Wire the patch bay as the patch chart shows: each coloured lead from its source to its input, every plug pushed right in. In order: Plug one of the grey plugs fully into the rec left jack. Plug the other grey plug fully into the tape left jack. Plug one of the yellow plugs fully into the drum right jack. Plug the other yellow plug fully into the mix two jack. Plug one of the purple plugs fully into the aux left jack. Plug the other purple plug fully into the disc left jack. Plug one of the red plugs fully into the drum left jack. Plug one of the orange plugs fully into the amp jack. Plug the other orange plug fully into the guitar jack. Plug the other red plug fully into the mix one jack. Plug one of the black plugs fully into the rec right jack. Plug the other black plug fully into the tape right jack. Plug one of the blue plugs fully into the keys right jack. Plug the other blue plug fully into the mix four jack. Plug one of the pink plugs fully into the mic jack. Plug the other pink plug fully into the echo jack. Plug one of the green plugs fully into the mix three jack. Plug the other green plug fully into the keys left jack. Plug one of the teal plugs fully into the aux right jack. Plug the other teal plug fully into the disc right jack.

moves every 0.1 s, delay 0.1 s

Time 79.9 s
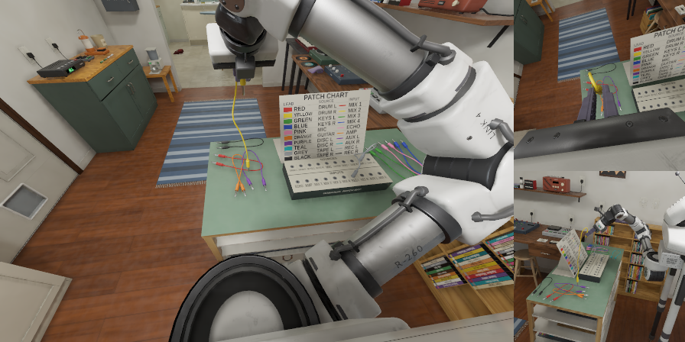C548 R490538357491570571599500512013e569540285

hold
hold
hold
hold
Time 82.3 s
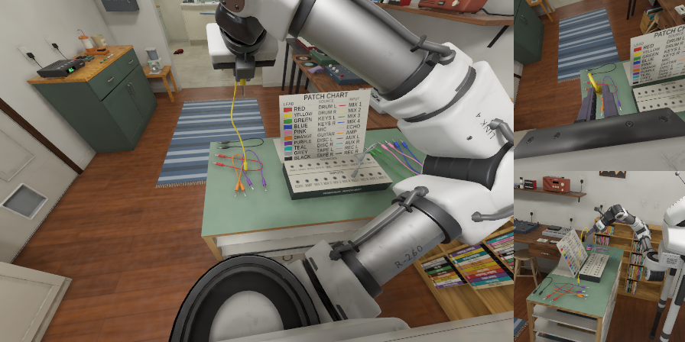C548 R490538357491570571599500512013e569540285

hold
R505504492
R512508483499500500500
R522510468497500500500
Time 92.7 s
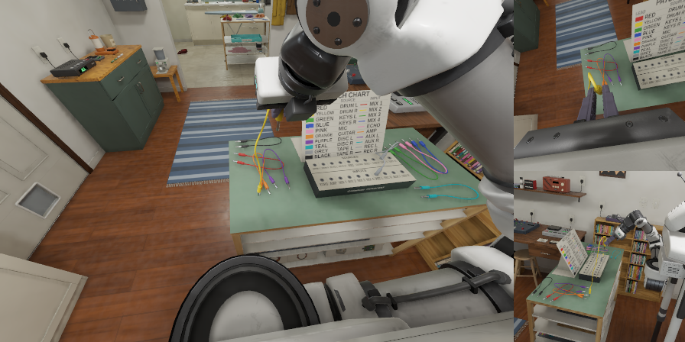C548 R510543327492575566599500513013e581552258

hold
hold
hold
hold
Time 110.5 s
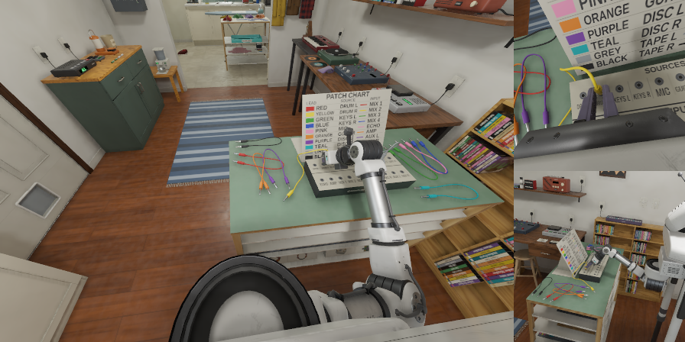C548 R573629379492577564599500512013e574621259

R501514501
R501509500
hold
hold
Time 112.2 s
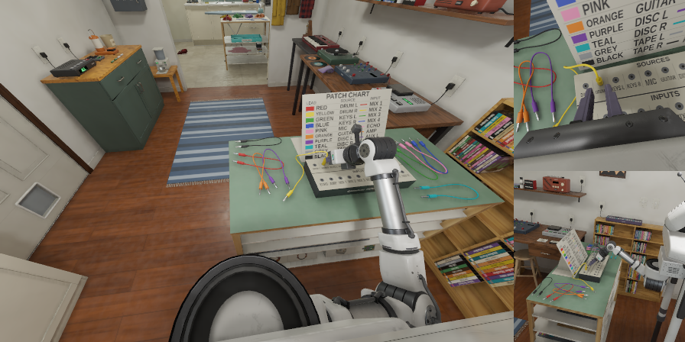C548 R574618369492577563599500512021e577616253

R497449466487506499500e517452500
R483457469482509499500e515445509
R469469472479511499500e513432509
R457490479476514500500e508424513
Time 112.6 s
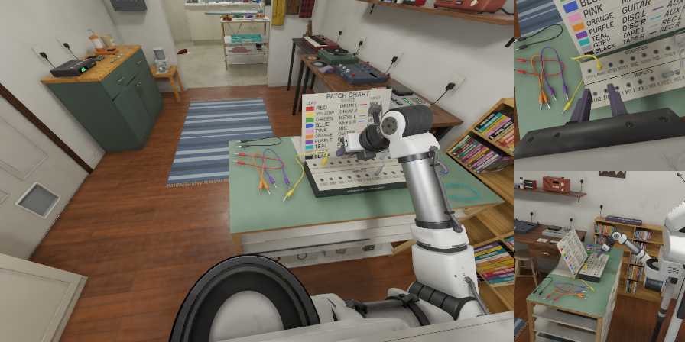C548 R569596354499588547600500502030e585590254

R452509485475516501500
R456527492476517503500e495440525
R463539498477518505500e492455529
R473542501478520506500e491480534
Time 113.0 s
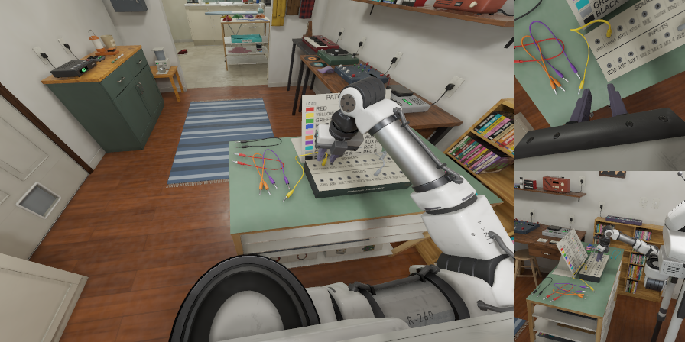C548 R553600349503598518598500483030e585572261

R478544504478519508500e490496538
R484543505479519509500e491504533
R487539505481520510500e492515529
R489536505483519510500e493523525
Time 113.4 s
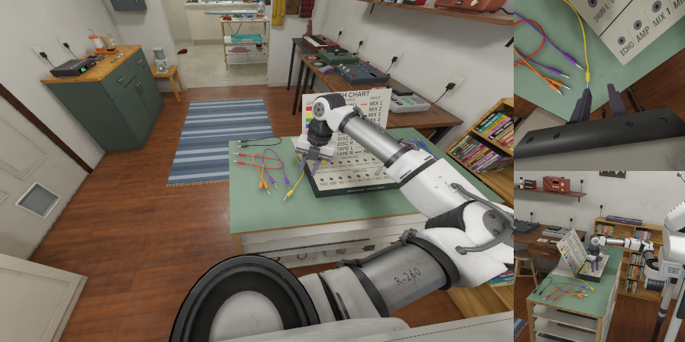C548 R543618350493599486589500455030e581566275

R492532505485517510500e494524519
R494524504489513508500
R496517502493509506500
R498508501
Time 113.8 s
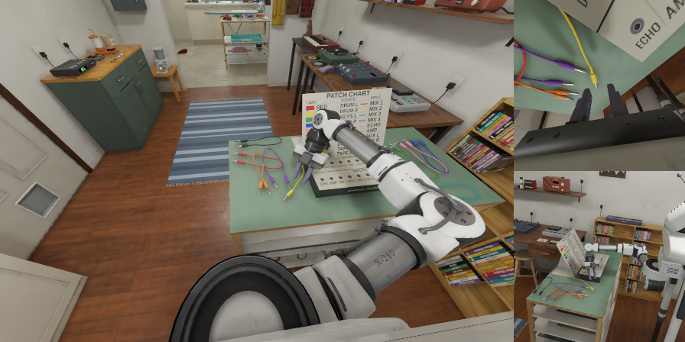C548 R539631352474591469576500435030e578575284

hold
hold
hold
R498504499500500501500
R495508498499499501500
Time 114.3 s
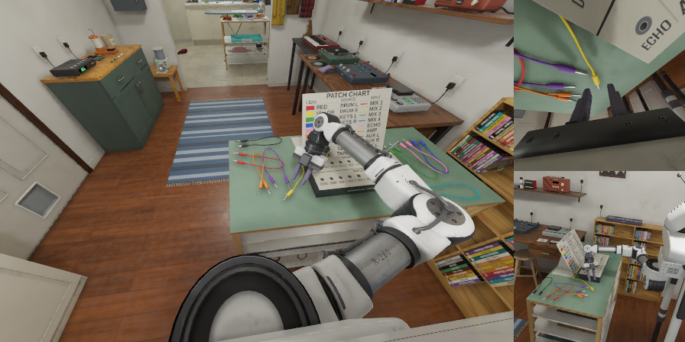C548 R539633352470590468573500432030e578577284

R492515496497499502500
R489520495497498503500
R489523495497498503500
R490521495498499502500
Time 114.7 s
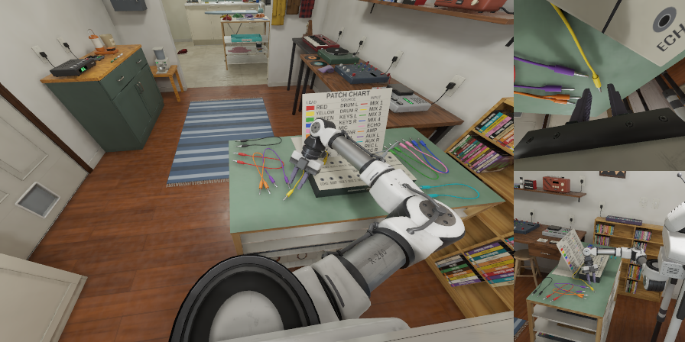C548 R536639351468588465574500433030e577581285

R493518496
R496513497e500503499
R499508498e500499500
R500504499e500502499
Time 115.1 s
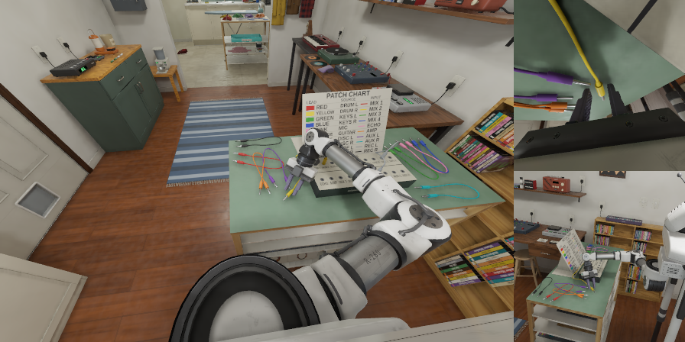C548 R532647349467587463575500434030e577586286

Re500501500
hold
hold
R500500500500500500470
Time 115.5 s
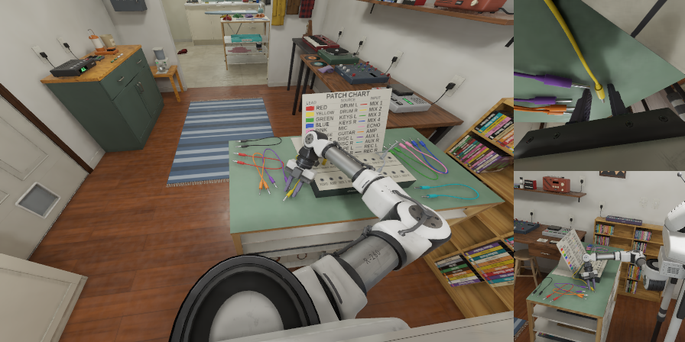C548 R532648349467587463575500434030e577586285

hold
hold
hold
hold
hold
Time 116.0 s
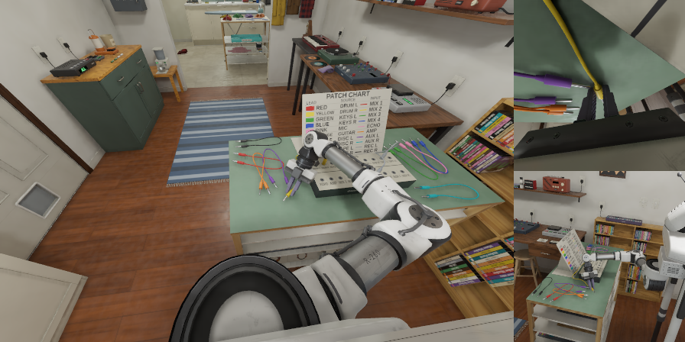C548 R532648349467587463575500434013e577586285

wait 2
R500495500
R500487500501499499500
R503474500503498497500
R506462501506496495500
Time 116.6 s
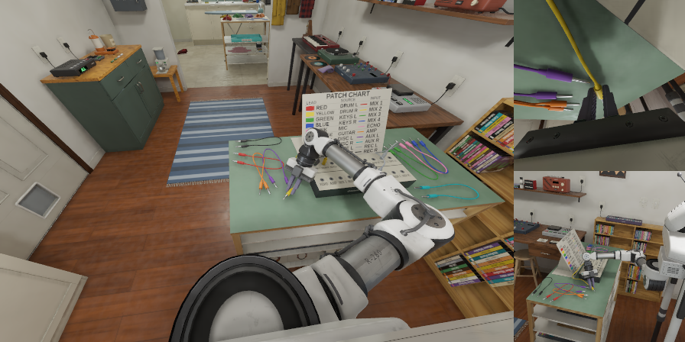C548 R532644349468588463576500435013e577585285

R510450503511492491500
R513443504516489488500e505456485
R517439504519488488500e505455479
R520439505520488488500e504460475
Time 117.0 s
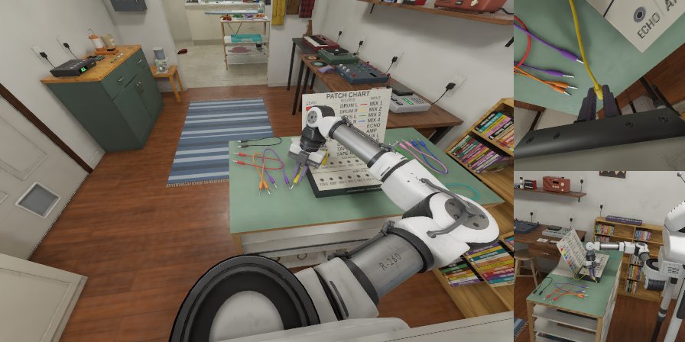C548 R538620351487597481584500446013e580567279

R525442507521487488500e504468471
R530445508522486489500e505476467
R536451508523486490500e507487461
R542458509524486491500e508498458
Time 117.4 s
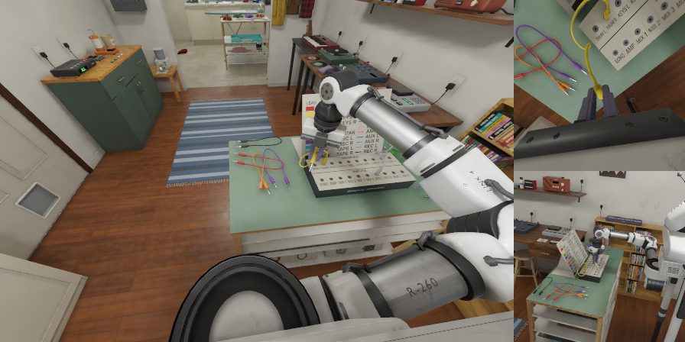C548 R549598353503600508592500462013e581558269

R548469510525486493500e509513456
R552480511525486494500e510528455
R554491511526486495500e508540457
R554500510526486496500e505550459
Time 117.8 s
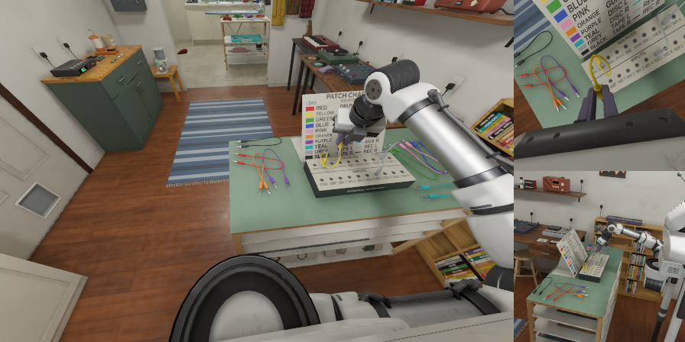C548 R572586358507587548599500484013e585566247

R551509508526486498500e501562463
R545517506526486500500e495569470
R534529504524487501500e489573477
R522538502520489501500e484567482
